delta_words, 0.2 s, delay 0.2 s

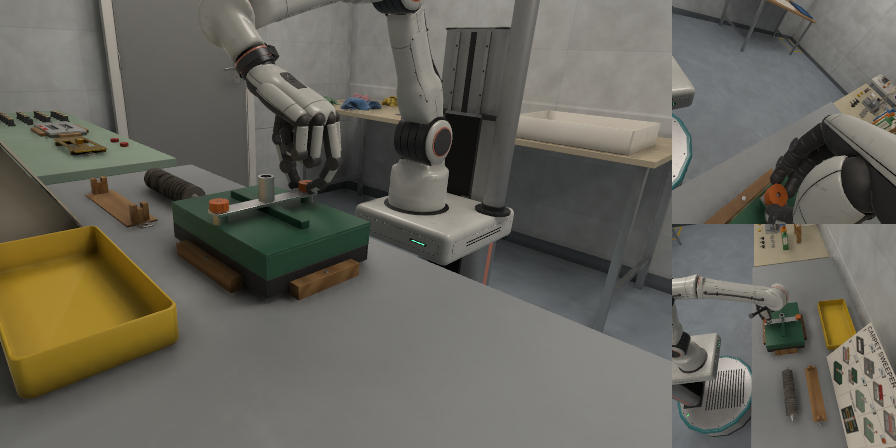R -45 211 767, 1 100 1, 92 0 -40, 20, tips 22 45 176, 34 89 178, 9 84 177, -14 57 91, -30 56 82. Camera 1145, 1 35 93, 100 -4 0

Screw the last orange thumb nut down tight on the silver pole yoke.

R away 3 cw 39 close 16t501511498i499495499m500495499r500500494l501501495
